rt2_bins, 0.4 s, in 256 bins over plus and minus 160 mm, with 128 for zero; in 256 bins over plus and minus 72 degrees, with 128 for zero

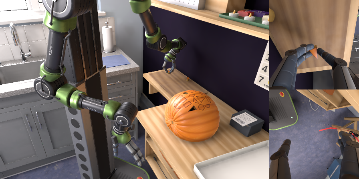R 257 -203 67, 31 -6 -95, 94 -14 31, 126, tips 0 -75 146, 12 74 147, -12 74 147. L 128 705 67, 0 0 -100, -81 -58 0, 8, tips 0 16 145, 12 -9 147, -12 -11 147. Base. Camera 571 -719 778, -40 76 -52, 89 47 -1

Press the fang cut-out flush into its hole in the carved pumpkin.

0 128 128 128 128 128 128 0 128 128 128 128 128 128 128 128 128 128 128 128 128 128 128 255 128 130 129 128 127 129 128 128 128 128 128 128
